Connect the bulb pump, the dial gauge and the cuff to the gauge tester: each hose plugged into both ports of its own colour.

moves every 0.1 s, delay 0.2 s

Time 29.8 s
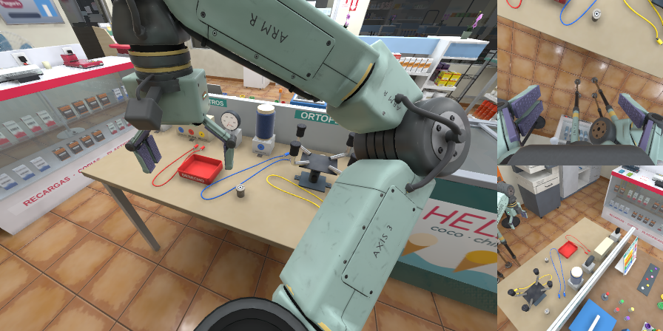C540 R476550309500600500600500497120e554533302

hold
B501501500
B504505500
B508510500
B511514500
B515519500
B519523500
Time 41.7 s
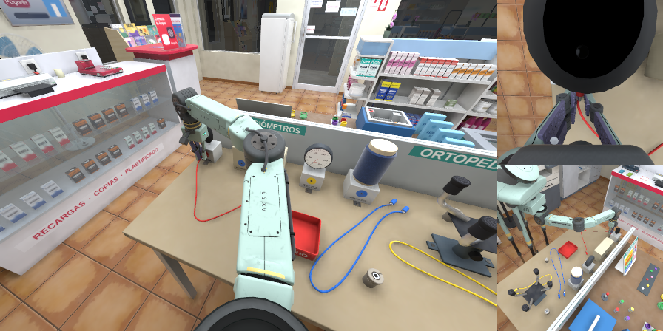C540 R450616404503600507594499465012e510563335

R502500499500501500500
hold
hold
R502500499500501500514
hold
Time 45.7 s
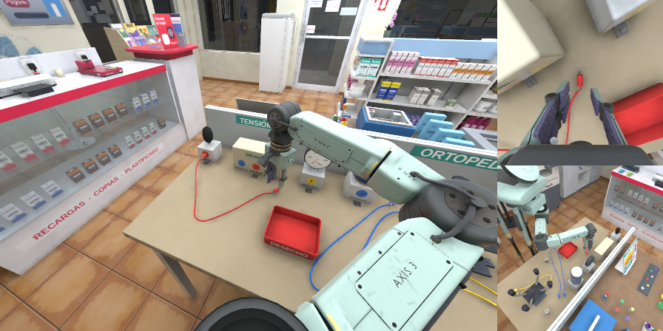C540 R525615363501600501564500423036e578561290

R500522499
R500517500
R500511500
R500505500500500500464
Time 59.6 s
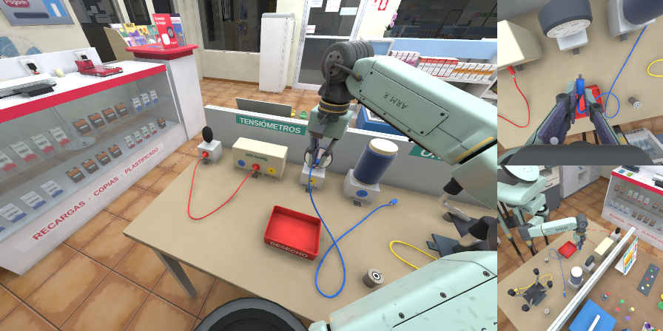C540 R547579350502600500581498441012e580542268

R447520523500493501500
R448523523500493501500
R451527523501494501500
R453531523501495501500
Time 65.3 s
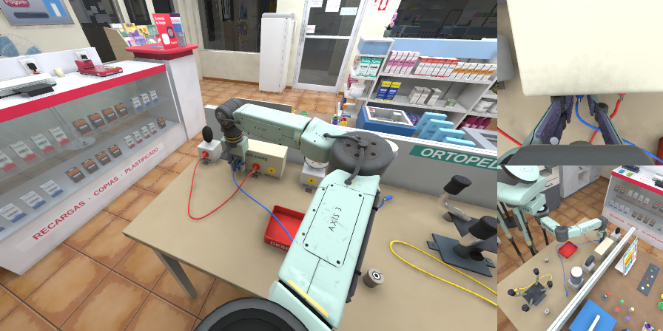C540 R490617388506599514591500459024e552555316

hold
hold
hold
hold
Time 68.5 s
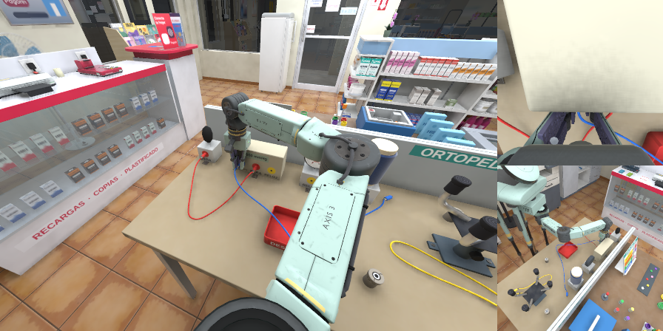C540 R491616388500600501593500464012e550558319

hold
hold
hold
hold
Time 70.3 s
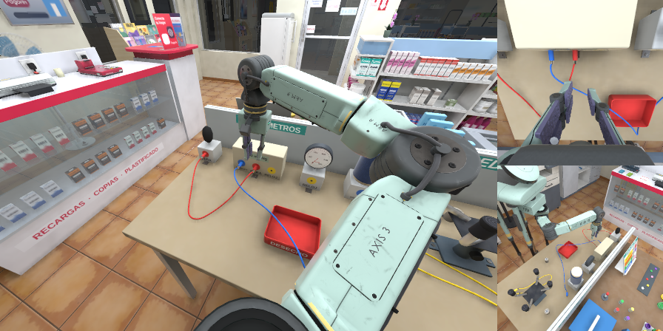C540 R507586368499600502593502462026e563544301

R552484473499503500500
R554486473499504500500
R555487474499505500500
R557489474500505500500
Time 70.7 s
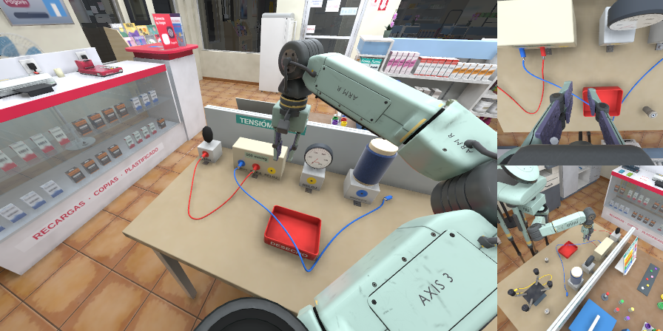C540 R532577354499600502591502458026e577543278

R558491476500506500500
R558493478499507500500e509503466
R558495480499507500500
R560497482500508499500
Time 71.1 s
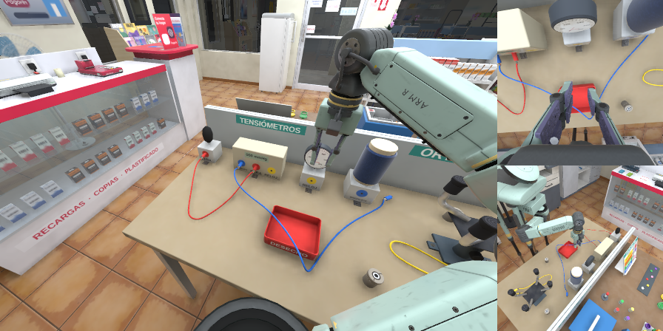C540 R554574345498600503587503451026e582545265

R559499486500509499500
R561502490500510499500
R562505494500510500500
R560510500500511500500
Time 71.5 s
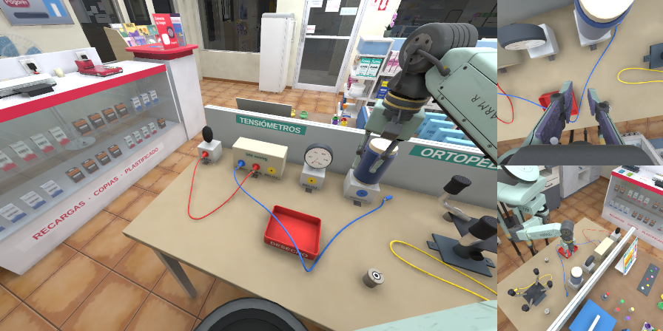C540 R580572337499600503580503441026e584547254

R559514505500513500500
R556519511500514499500
R553525517501514499500
R545533522502515499500
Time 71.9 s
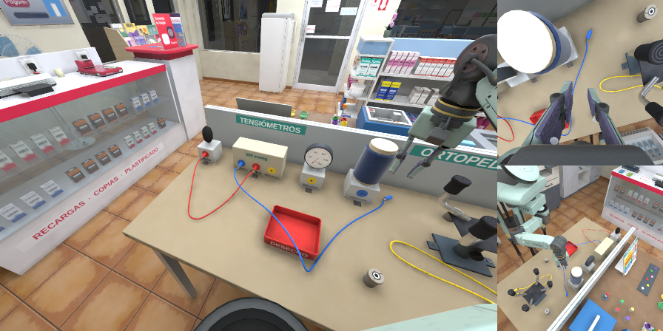C540 R606577337498600503569504427026e586550254

R538539525502516499500
R527544524502515499500
R516546521502514499500
R506542516502512498500
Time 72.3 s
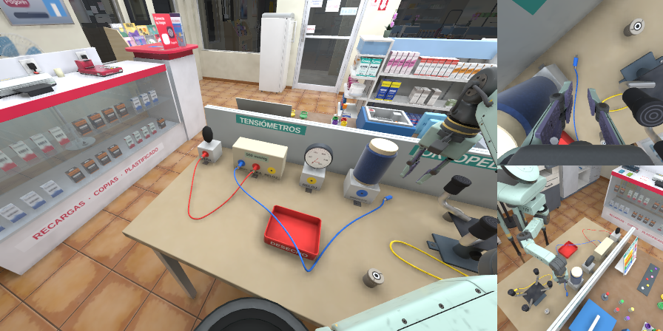C540 R624591346498600505551505414026e586556265

R499536512502509498500
R497525507502506498500
R497518504502504499500
R498510502
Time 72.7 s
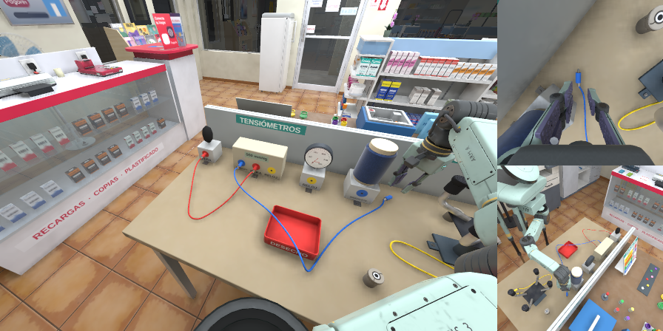C540 R626609352501600508536507407026e588566267

R499504501501501500500
R499501500
hold
hold
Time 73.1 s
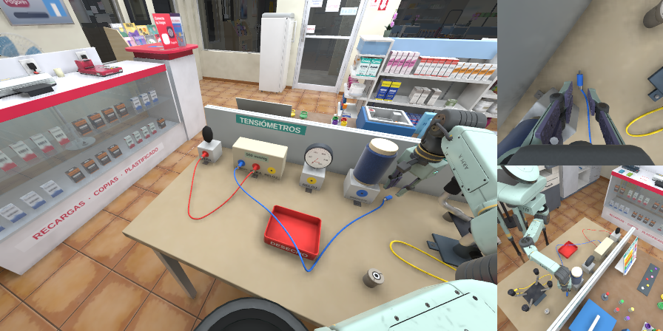C540 R626612353501600509533508406026e588568266

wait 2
R500505501
R500511501499499500500
R499519502499498500500
R499524502500498500500
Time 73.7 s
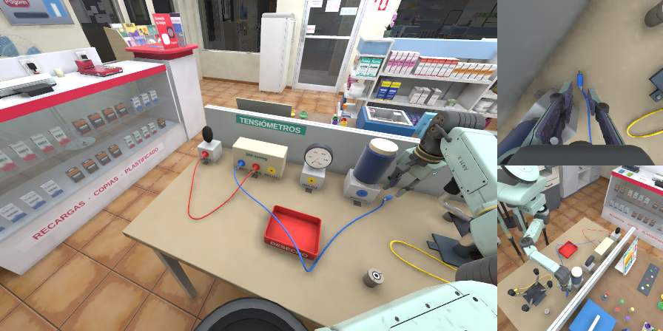C540 R626613353501600509534508406026e588568266

R500522501
R501517501
R500510501
R499506501500500500474
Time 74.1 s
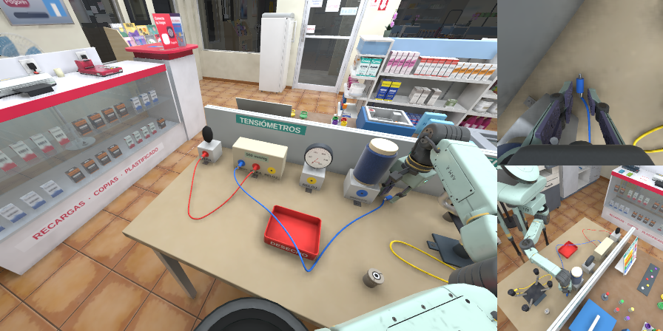C540 R625622353501600508536507407026e589572266

hold
hold
R499500500
hold
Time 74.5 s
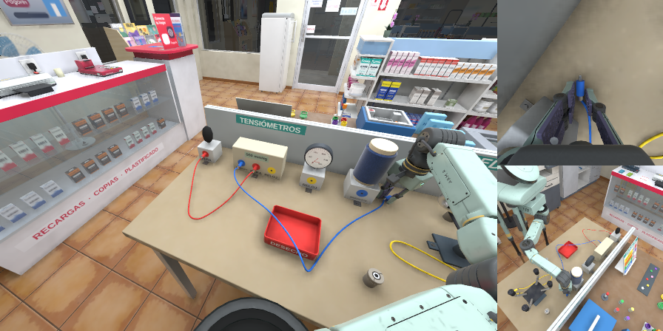C540 R625625354501600508536507407014e589574266

R500498499
R500496499
R500491499
R500488499
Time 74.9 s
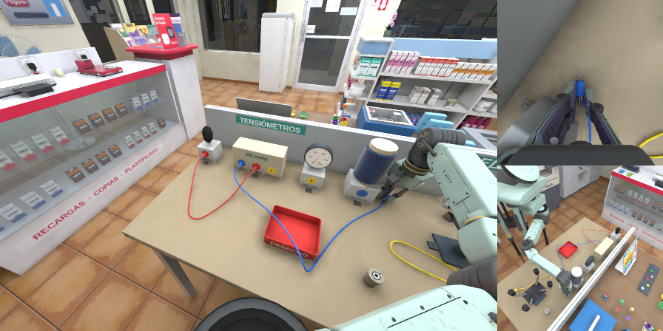C540 R625624353501600508536507407013e589574266

R500487499
R500490500
R500494500
hold
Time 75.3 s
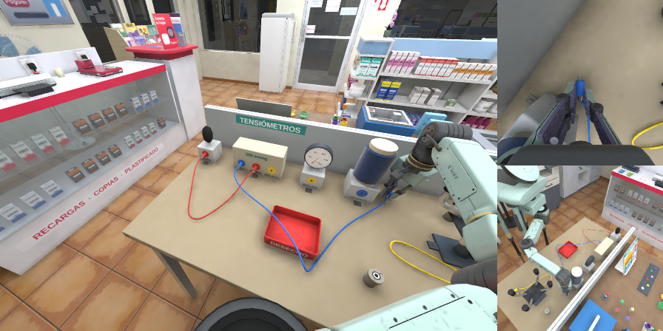C540 R625619353501600509536508407012e589571266

hold
hold
R500500498500497499500
R499499494500492498500
R497497489500486496500
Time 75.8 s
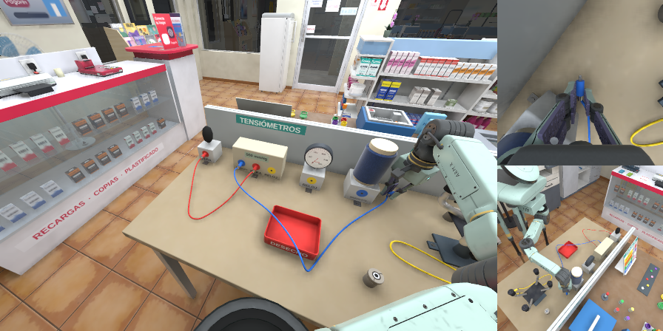C540 R625618353501600508536507407012e589571266

R495496483500481495500
R490495478498478493500
R484493475496476492500
R479492475494477491500
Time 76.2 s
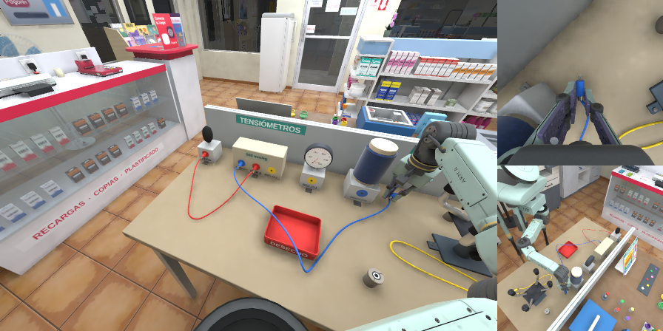C540 R624618349505599509553505415012e590570259

R476492476492479490500
R472492481489481488500
R470493487487484487500
R468497496486488486500
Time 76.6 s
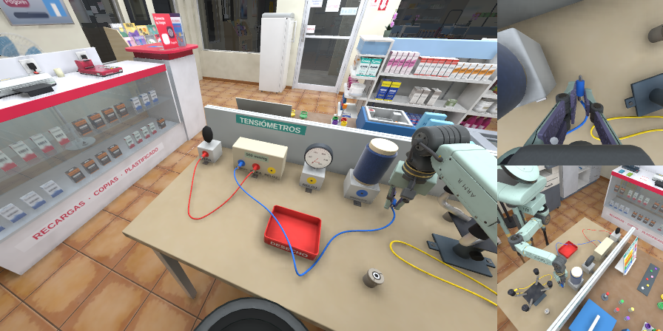C540 R615614338517598505578490438012e590566246

R467500504487490485500
R471503511488493486500
R476505515490496489500
R482506515492497492500
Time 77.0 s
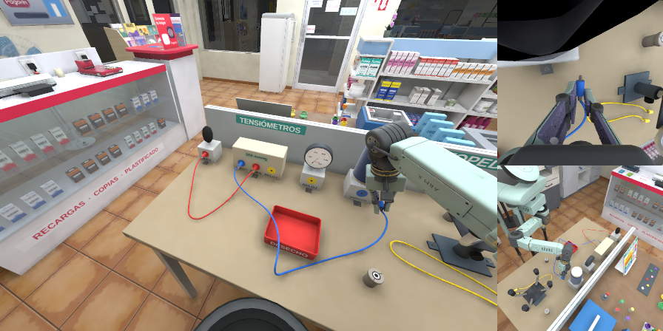C540 R602613336538592492583462460012e588557250

R488505511495499495500
R494503506497500497500
R497501503
hold
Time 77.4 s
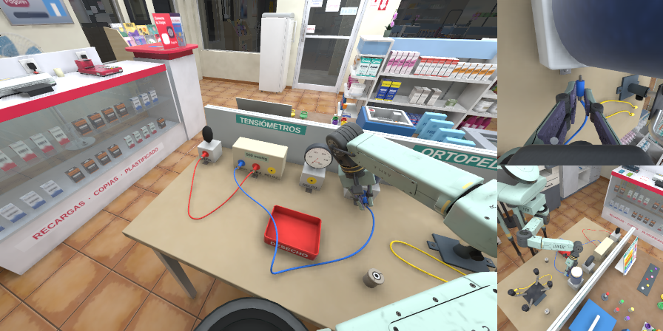C540 R594615341550585483579447469012e585554264

hold
hold
hold
hold
R501501504499499500500
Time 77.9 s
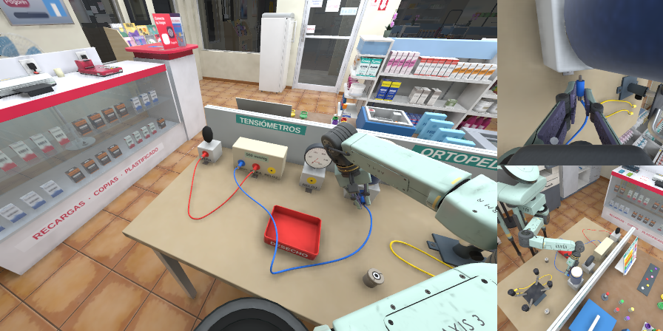C540 R593615342551584482578446470012e585553266

R503502509
R503501510
R503500509500499499500
R504500510501499499500
R506500513502499499500
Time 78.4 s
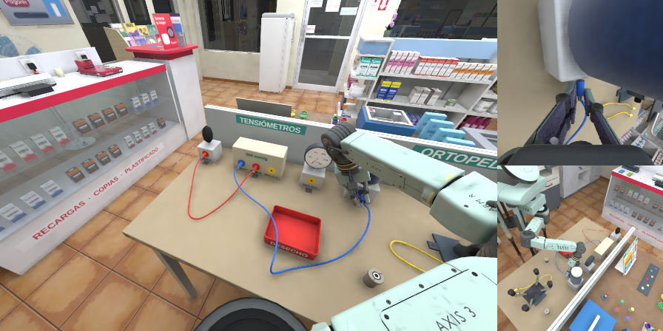C540 R594616345551584482579446471012e584554269

R506500515503498499500
R506501515504497499500
R505500514
R504500511
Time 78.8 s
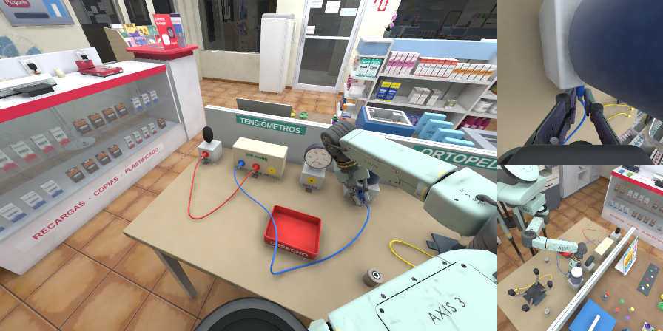C540 R595616347551584481579445472012e584554272

R503500507503499499500
R501500504
R500500501502499499500
R499500499
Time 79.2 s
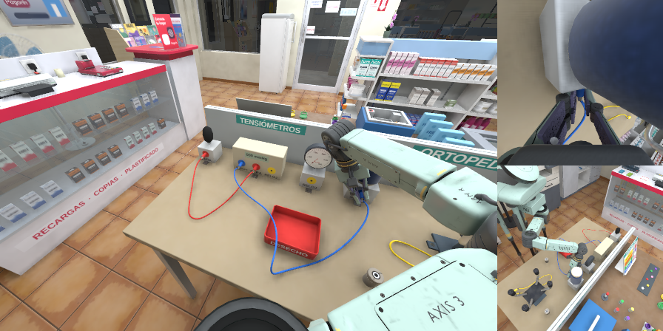C540 R595616348551584481579446471012e584554271

R499500498500500500500
R499500499500500500500
hold
hold
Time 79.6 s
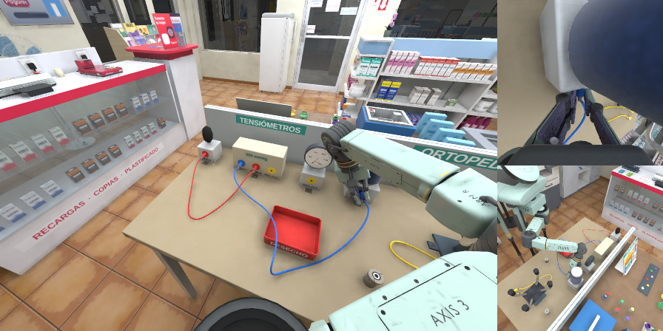C540 R595616347552584482579445471012e584554270

R499500498500500500514
hold
hold
hold
hold
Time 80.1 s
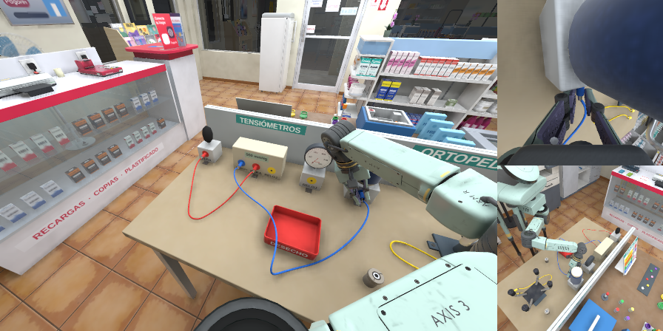C540 R595616347552584483578445471021e584554270

hold
R497497499
R493491498
R491484492501506503500
